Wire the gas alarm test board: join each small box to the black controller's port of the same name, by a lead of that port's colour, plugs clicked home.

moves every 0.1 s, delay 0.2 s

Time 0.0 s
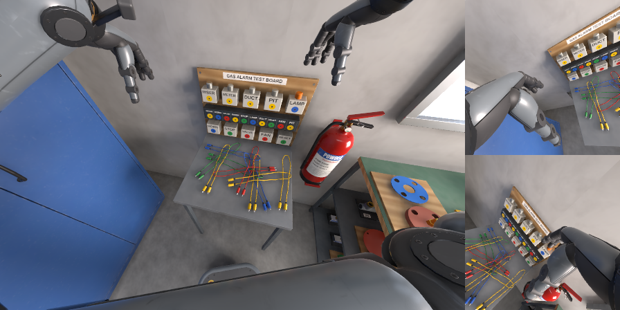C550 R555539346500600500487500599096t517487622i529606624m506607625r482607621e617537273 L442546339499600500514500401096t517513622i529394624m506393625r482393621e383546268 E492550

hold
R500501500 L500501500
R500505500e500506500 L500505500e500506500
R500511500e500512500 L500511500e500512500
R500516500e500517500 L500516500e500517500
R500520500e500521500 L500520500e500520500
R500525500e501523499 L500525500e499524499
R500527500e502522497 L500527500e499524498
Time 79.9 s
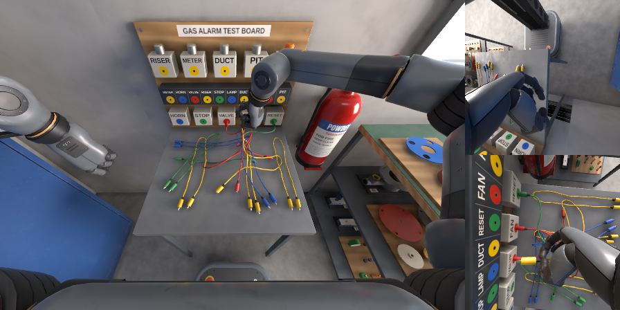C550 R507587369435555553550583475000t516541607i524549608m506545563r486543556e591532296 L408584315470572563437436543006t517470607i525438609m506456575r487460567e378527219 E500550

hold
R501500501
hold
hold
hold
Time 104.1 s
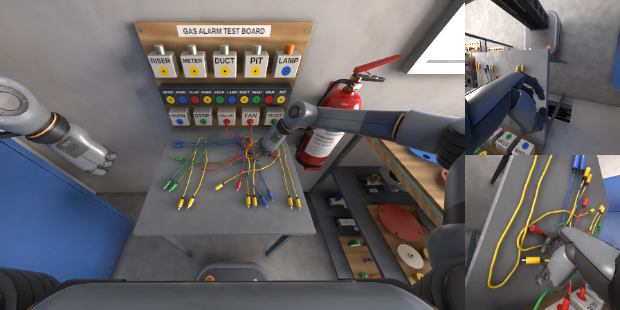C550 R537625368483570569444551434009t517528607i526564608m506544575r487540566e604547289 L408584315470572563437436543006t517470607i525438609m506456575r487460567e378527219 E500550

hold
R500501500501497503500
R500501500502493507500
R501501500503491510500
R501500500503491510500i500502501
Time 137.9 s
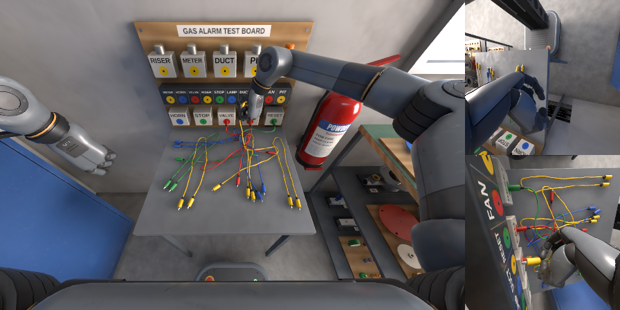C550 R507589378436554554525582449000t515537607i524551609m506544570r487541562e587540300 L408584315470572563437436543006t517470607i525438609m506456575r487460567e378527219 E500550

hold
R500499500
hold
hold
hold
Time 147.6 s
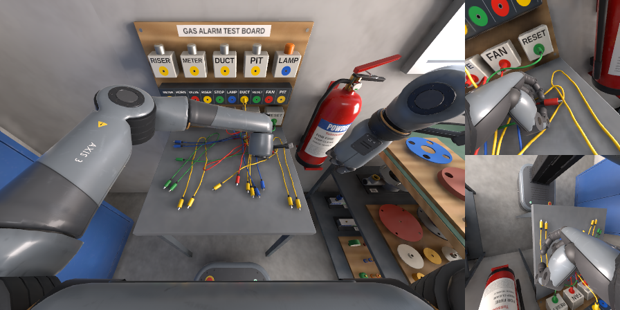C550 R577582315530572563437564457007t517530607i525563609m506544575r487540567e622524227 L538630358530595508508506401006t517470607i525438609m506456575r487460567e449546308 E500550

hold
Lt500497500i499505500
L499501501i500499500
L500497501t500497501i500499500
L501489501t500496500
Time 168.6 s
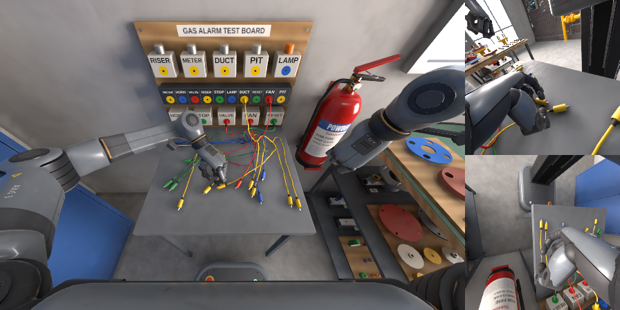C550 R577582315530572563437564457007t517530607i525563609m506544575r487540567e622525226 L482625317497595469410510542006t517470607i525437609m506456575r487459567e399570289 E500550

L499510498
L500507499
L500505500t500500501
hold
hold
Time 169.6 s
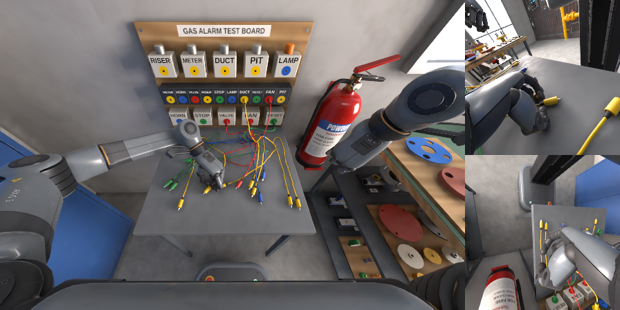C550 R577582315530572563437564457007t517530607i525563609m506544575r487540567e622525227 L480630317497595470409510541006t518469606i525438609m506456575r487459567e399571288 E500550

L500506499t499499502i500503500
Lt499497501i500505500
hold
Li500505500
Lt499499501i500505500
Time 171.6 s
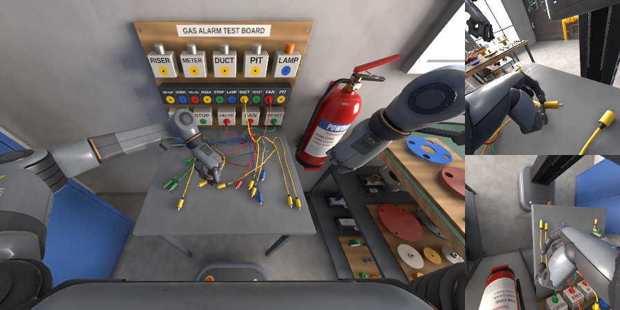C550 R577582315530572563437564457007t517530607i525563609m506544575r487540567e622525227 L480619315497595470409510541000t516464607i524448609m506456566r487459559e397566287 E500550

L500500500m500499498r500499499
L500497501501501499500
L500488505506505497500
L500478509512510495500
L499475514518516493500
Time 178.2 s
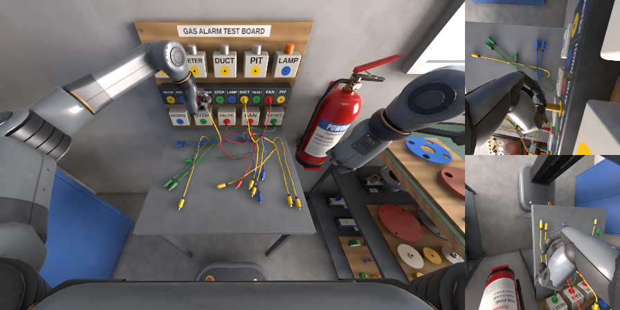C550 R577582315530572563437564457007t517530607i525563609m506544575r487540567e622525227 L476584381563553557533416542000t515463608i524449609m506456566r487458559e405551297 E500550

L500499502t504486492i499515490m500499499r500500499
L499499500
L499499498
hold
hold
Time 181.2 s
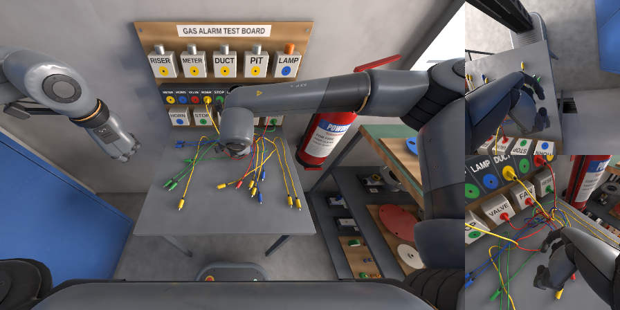C550 R490604339445581521574536557015t517524607i526568609m506544575r487540567e578532303 L419581322471568567449430549006t517470607i525437608m506456575r487460567e378521230 E500550

R459516512507471484500 L478502486
R460517511507473485500 L487502491
R462518510506475487500 L496501497
R466520509505480490500
R470520508504486493500
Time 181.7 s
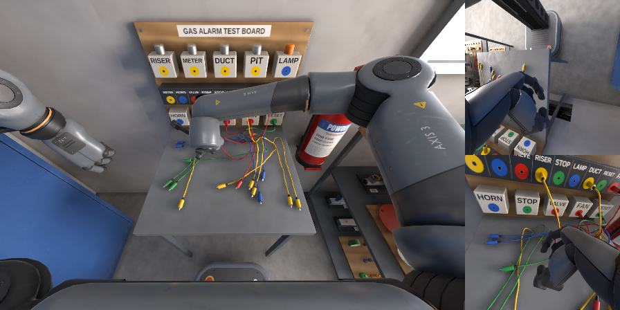C550 R469613345465594505539509592015t517524607i526568609m506544575r487540567e556535308 L408582315471572563437436543006t517470607i525437608m506456575r487460567e383517218 E500550

R478520506503493496500
R486519503
R494512502
hold
R500500500500500501500
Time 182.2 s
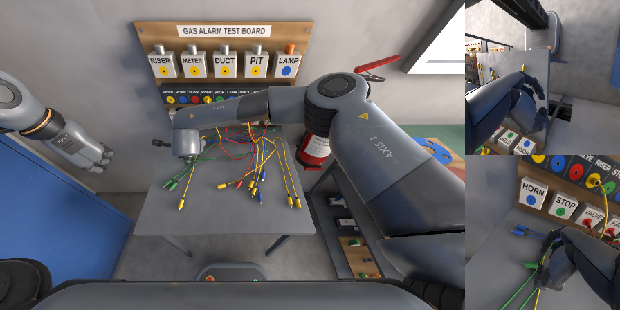C550 R457624348474597505522501597015t517524607i526568609m506544575r487540567e544542307 L408582315471572563437436544006t517470607i525437608m506456575r487460567e383517218 E500550

hold
R499500499
R495505497500504500500
R491511495500507500500
R492513496
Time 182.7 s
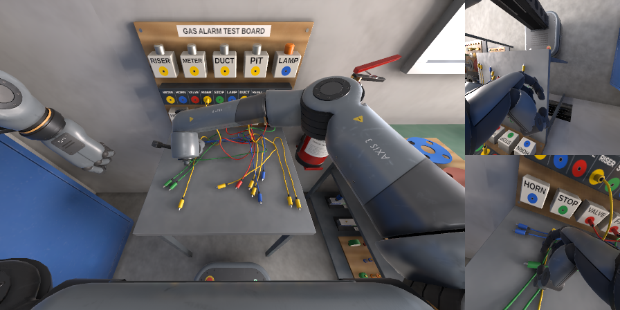C550 R456624348473596505523501597015t517524607i526568609m506544575r487540567e542543307 L408582315471572563437436544006t517470607i525437608m506456575r487460567e382517218 E500550

R496512498
R499510499
R499509500
R499506500
R500504500
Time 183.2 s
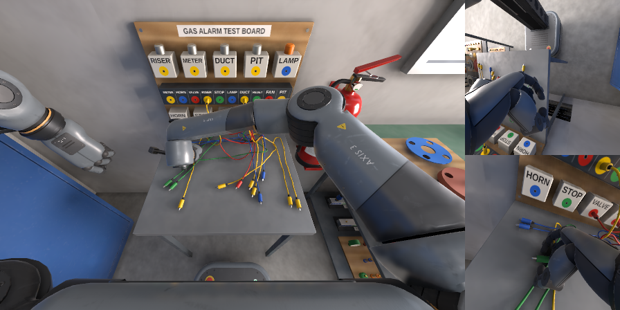C550 R453631346474596506528502596015t517524607i526568609m506544575r487540567e538547307 L408582315471572563437436544006t517470607i525437608m506456575r487460567e382517218 E500550

Rt500502501i500497500
R500504500t500504501i500495500
hold
Rt500499501i500495500
Ri500495500
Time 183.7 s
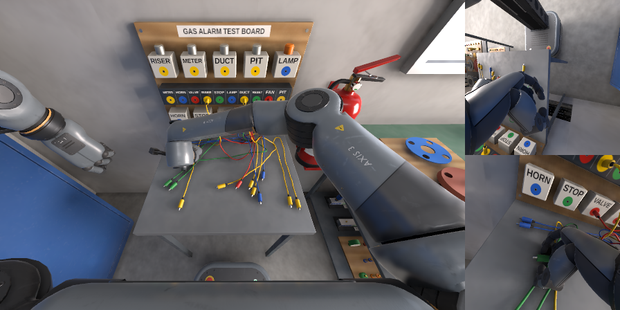C550 R453631346473596506528502596012t517526607i526565609m506544575r487540567e538547307 L408582315471572563437436544006t517470607i525437608m506456575r487460567e382517218 E500550

Ri500495500
Ri500495500
Ri500495500
Ri500495500
Ri500495500
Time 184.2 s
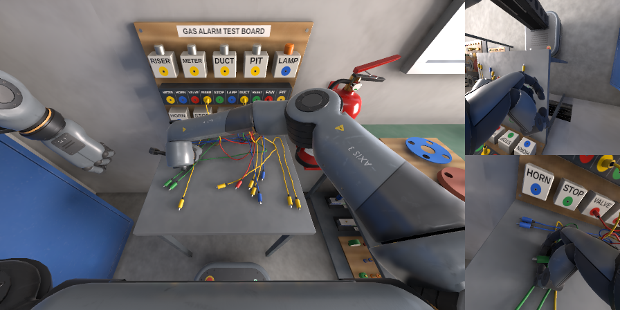C550 R453631347473596506528502596009t517525607i525558609m506544575r487540567e538547307 L408582315471572563437436544006t517470607i525437608m506456575r487460567e382517218 E500550

Ri500495500
Rt500502500i500498498
Rt501509498i500493495m500500497r500500497
Rt501515496i499488492
R501503501t502515495i499487491m500500497r500500497
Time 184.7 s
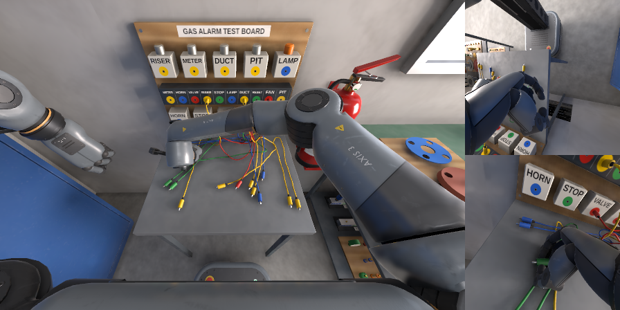C550 R453631346473596506528502596006t517526607i524553609m506544575r487540567e538547307 L408582315471572563437436544006t517470607i525437608m506456575r487460567e382517218 E500550

R501500502t502514495i499486491m500500497r500500497
R501497502t502514495i499485491m500500497r500500497
R501496501t502514494m500500497r500500497 L500500501
Rt502513494i499485491m500500497r500500497
R500499500t502509496i499489494m500500497
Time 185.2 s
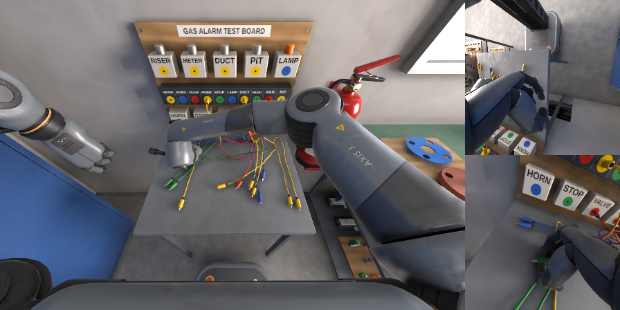C550 R453630346474596506528502596002t516530607i524553609m506544570r487540562e538546307 L408582315471572563437436544006t517470607i525437608m506456575r487460567e382517218 E500550

Rt502507497i499491495m500500497r500501497
Ri499490495m500500497
Rm500500497r500501498
R499496500m500501498r500501498
R498491500
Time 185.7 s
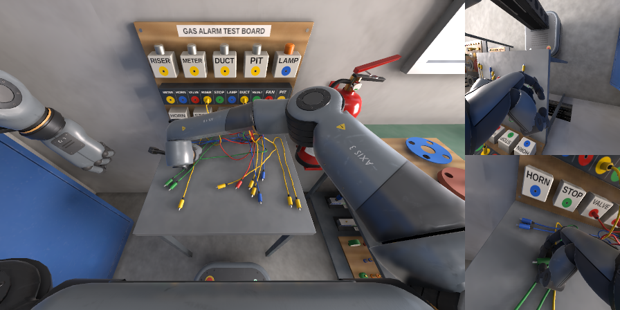C550 R453630346474596506528502596002t516530608i524553610m506544565r487541558e538546307 L408582315471572563437436544006t517470607i525437608m506456575r487460567e382517218 E500550

R496489500
R494489500
R490492501
R486495501
R483499500
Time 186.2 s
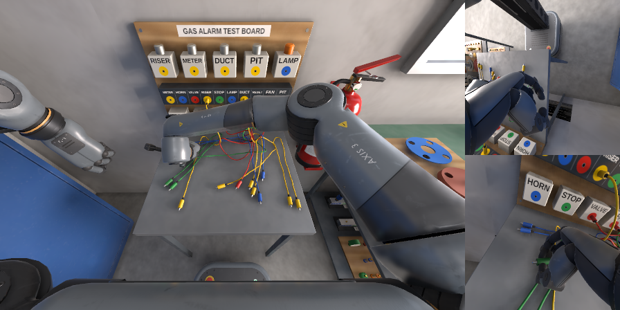C550 R451625347474596506528501596002t516530608i524553610m506545564r486542556e536544306 L408582315471572563437436544006t517470607i525437608m506456575r487460567e382517218 E500550

R483502500
R487506500
R490508500
R494510500
R496511500t502507497i499491494r500501500
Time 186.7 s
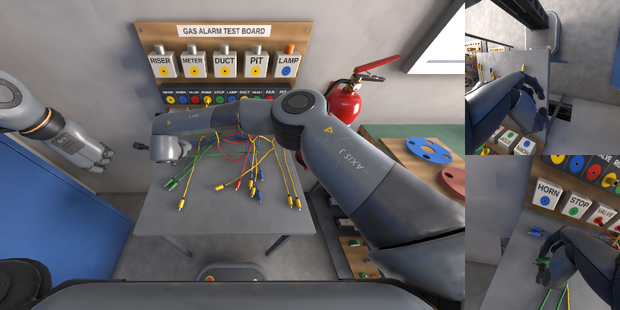C550 R443626347474596506528502596002t516530608i524553610m506545564r486542556e529547304 L408582315471572563437436544006t517470607i525437608m506456575r487460567e382517218 E500550

R498508500t501503499i500496498
Rt500499500i500501500r500499500
Rt500499500r500499500
Rt500498500i500501500
Rt500498499i500502499
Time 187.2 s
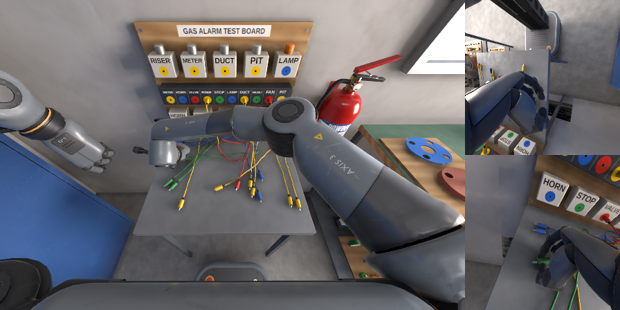C550 R441630347474596506528502596004t515529608i525554611m506545564r486542556e527550303 L408582315471572563437436544006t517470607i525437608m506456575r487460567e382517218 E500550

Rt500495500i500505499m500500501r500500501
Rt501491499i501514498m500499505r500499505
Rt502490500i502515499m500498507
Rt502494500m500499508r500499505
Rt501500500m500500506r500499506
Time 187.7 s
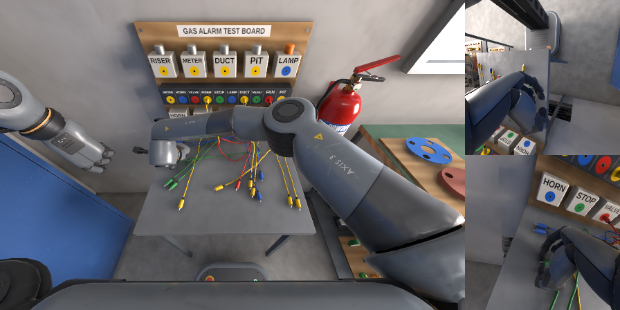C550 R441630347474596506528502596016t516521608i525563609m506544567r487541559e527549303 L408582315471572563437436544006t517470607i525437608m506456575r487460567e382517218 E500550

Rt500503500
Rt500503500m500500502r500500504
R500497500t500502500
R500492500i500498500m500500501
R500483500i500499500
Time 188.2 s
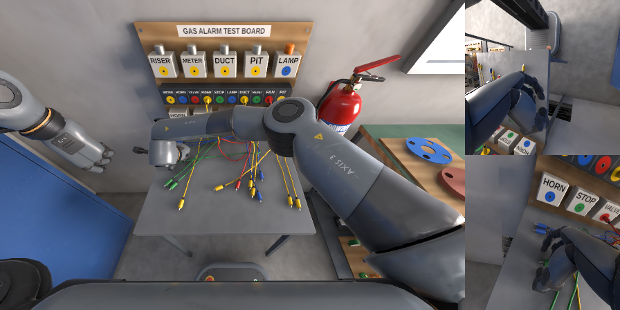C550 R441630347474596506528502596021t517520608i526572609m506544574r487540566e527549303 L408582315471572563437436544006t517470607i525437608m506456575r487460567e382517218 E500550

R500476500t501505499i500495498m500500499r500500499
R501481500t500503500i500498500m500500501r500500501
R500492500t500504499i499495498m500500499r500500499
Rt500499500i500500501m500500501r500500501
R500500500t500501500i500498500
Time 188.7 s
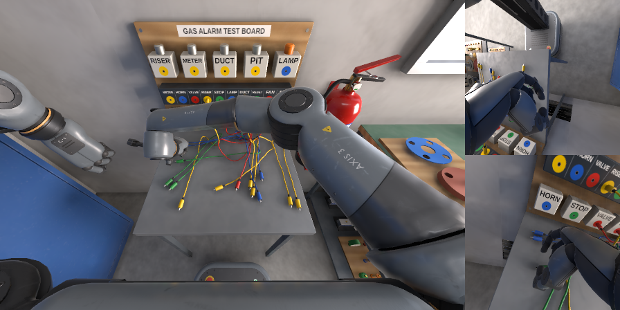C550 R441621347474596506528501596015t518524607i526568608m506543575r487540567e529545304 L408582315471572563437436544006t517470607i525437608m506456575r487460567e382517218 E500550

Rt500499501i500500501
R503491500498501500500t500504500i500496500
R506482501496503500500t500504500
R515484501493505499500t500505500
R524492501491505498500
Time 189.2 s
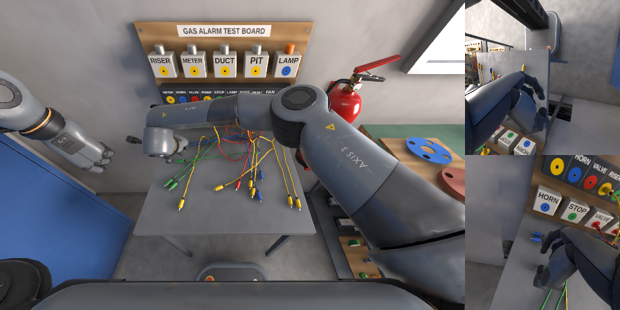C550 R442618347474596504530504595010t517527607i526564609m506543575r487540567e530543304 L408582315471572563437436544006t517470607i525437608m506456575r487460567e382517218 E500550

R526504502490505498500t500500499i500498499m500500499r500500499
R521515502490505499500t500498500i500500501m500501500
R513519501492504499500t500499500i500499500
R507519501495503499500t501506498i500494498m500500498r500500498
R503512500t500502500i500500501m500499500r500500501
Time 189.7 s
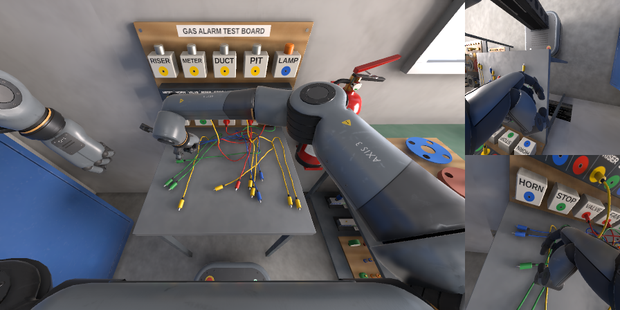C550 R453621347476596490539519590009t517528607i525562609m506544575r487540566e537545306 L408582315471572563437436544006t517470607i525437608m506456575r487460567e382517218 E500550

R501504500499500500500i500501501r500500501
Rm500500501
R500500499
Ri500501500
R498501499504497500500
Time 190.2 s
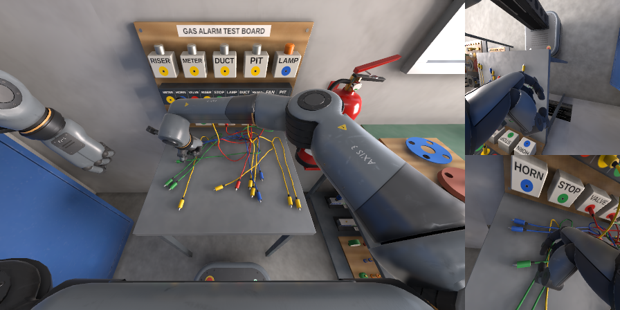C550 R454624347476596488540521589006t518530607i525562609m506544575r487540567e538547307 L408582315471572563437436544006t517470607i525437608m506456575r487460567e382517218 E500550

R496503499508494501500
R496504498509492502500
R496504498509491502500
R495504498510492502500
R495504498510492502500
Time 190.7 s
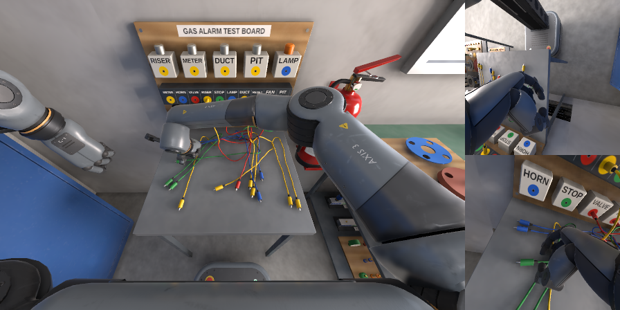C550 R452626347475597497530510595007t518530607i525563609m506544575r487540567e538546307 L408582315471572563437436544006t517470607i525437608m506456575r487460567e382517218 E500550

R496507498506494501500
R497510499
R498511500
R499509500
R500506500
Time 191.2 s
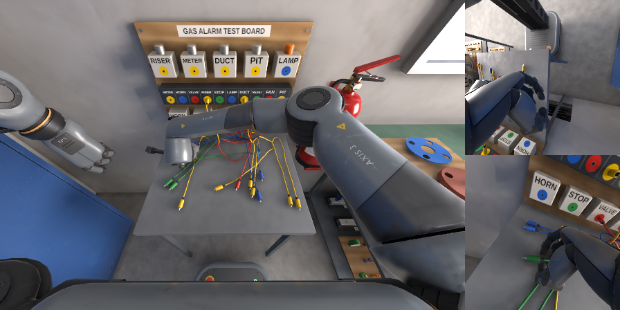C550 R450630346473596504522502598007t518530607i525563609m506544575r487540567e537546306 L408582315471572563437436544006t517470607i525437608m506456575r487460567e382517218 E500550

hold
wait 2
R500503500t499500501
R500504500t500502501i500497500
R500505500t500504501i500495500
hold
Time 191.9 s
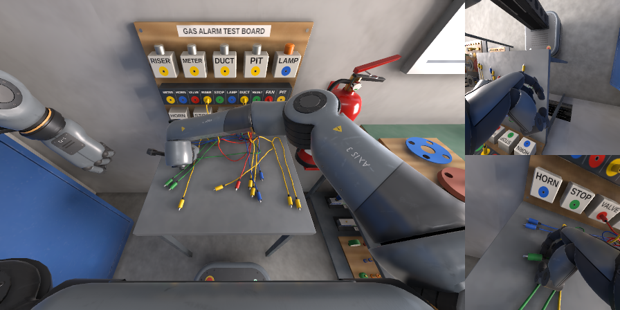C550 R450631347473596504522502598006t518530607i525562609m506544575r487540567e537547307 L408582315471572563437436544006t517470607i525437608m506456575r487460567e382517218 E500550

Ri499495500
Ri499495500
Rt499500500i500498499
Rt500507498i499493496m500500498r500500498
Rt501513494i499488492m500500497r500500497
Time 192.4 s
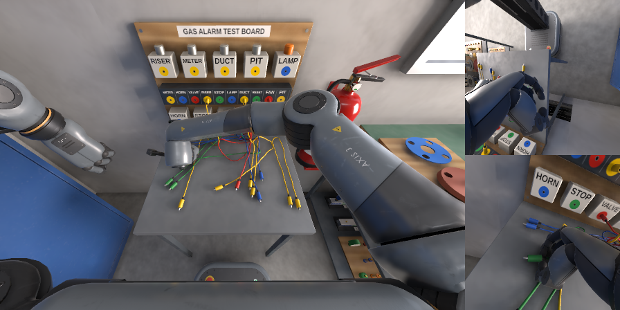C550 R450631347473596504522502598001t518533607i525556609m506544575r487540567e537547307 L408582315471572563437436544006t517470607i525437608m506456575r487460567e382517218 E500550

R501503501t502515494i499487492
R501499501i499489494m500500497r500500497
R501493501t502512496m500500497r500500497
R499483501t502510496i499491495m500500497
R498475500t502506498i500494497m500500497r500500497
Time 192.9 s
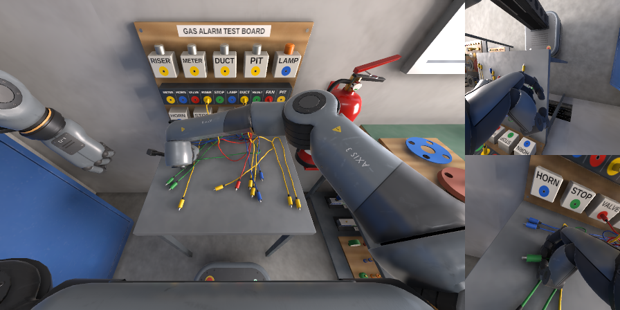C550 R450631346473596504522502598000t517537605i524552607m506544571r487541563e537547306 L408582315471572563437436544006t517470607i525437608m506456575r487460567e382517218 E500550

R498473499t502504499i500495498m500500497
R498476499m500500497r500500497
R499487500t502505499m500500497r500501497
R500496500t502506498m500500497
hold
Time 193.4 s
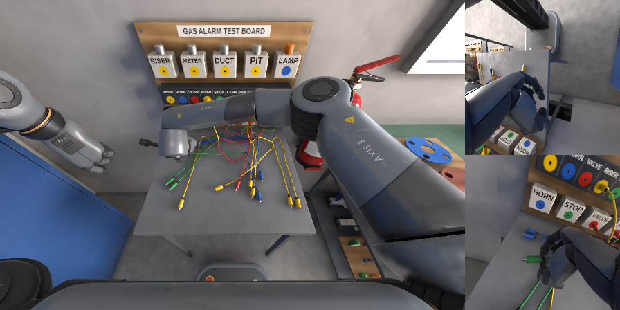C550 R449619346473596504522502598000t516536606i524552608m506544566r487541559e538541307 L408582315471572563437436544006t517470607i525437608m506456575r487460567e382517218 E500550

Ri500494497m500501498r500501499
hold
hold
R507493496500502501500
R517484491499504502500
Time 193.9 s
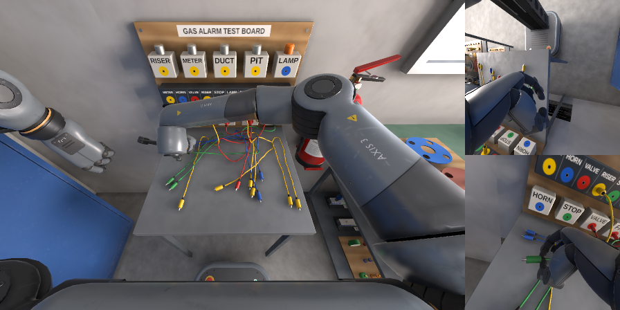C550 R449619346473596504522502598000t516536607i524552608m506545563r486542557e539541306 L408582315471572563437436544006t517470607i525437608m506456575r487460567e382517218 E500550

R528479491495511506500r500501500
R535480494491519511500t502508497i499492496
R539482497489524514500t502510496i499491495
R539484498487526516500t503511495i499489493
R538485499487527516500t503513494i499488492
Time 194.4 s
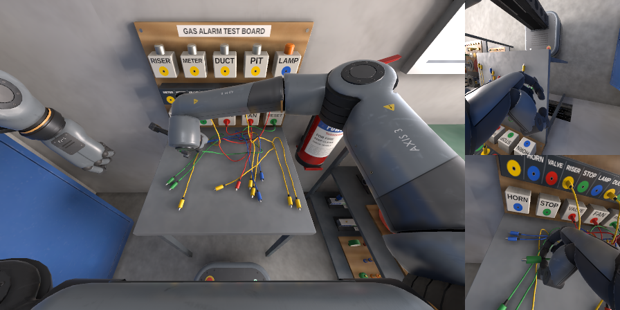C550 R464609343459591503545517588000t516537607i524552609m506545563r486543557e556535307 L408582315471572563437436544006t517470607i525437608m506456575r487460567e382517218 E500550

R538486500487529516500t504514493i499487491
R537486501487529516500i499487491
R536488501488529515500
R536488502488529515500i499487491
R535488503488529515500
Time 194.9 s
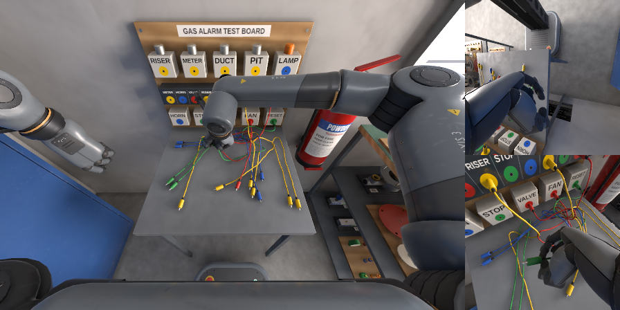C550 R483600343436576512571552547000t515538606i524551608m506545563r486543557e579537303 L408582315471572563437436544006t517470607i525437608m506456575r487460567e382517218 E500550

R535488503488529515500
R536488504488529515500
R536488507489528515500
R536488510489528514500
R535489516489528514500t504510496i499490494
